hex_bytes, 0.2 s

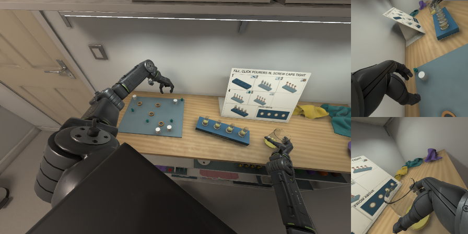R 542 570 295, 5 35 94, 100 0 -5, 81, tips 13 -11 103, 18 89 104, 4 90 105, -11 90 102, -23 87 86. L -59 511 607, 0 100 0, -97 0 -24, 44, tips 13 -11 104, 20 -67 105, 5 -68 105, -8 -34 56, -18 -33 50. Base. Head 36 52. Camera 1473, 0 79 61, 100 0 0

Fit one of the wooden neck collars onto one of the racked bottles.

8067FF7DB80080080000080480D801800800800800800800800800800800800800800800800800800800738800800800800800800800800800800800800800800800800800800800800
